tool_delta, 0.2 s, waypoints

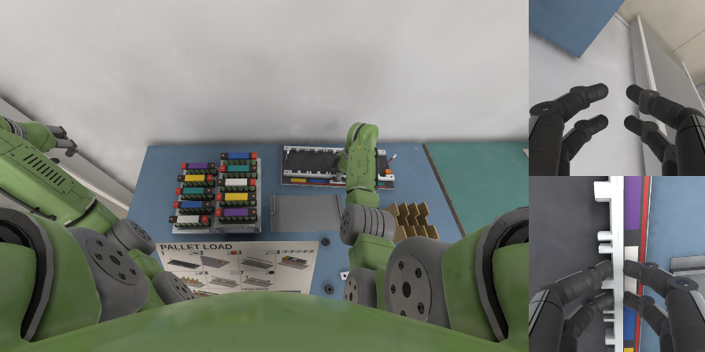R 307 778 414, 0 100 -2, -4 -2 -100, 4, tips 18 -9 146, 18 11 145, -18 11 145, -18 -9 146. L -518 438 302, -32 87 38, -76 0 -65, 17, tips 18 16 146, 18 -17 147, -18 -17 146, -18 16 146. Base. Head 0 62. Camera 820, 0 88 47, 100 0 0

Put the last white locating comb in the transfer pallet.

R500501505502499502496t500529482i500461473m500461473r500538473 L500500499500500501499t500500500i500500500m500500500r500500500 B500500500 E501500
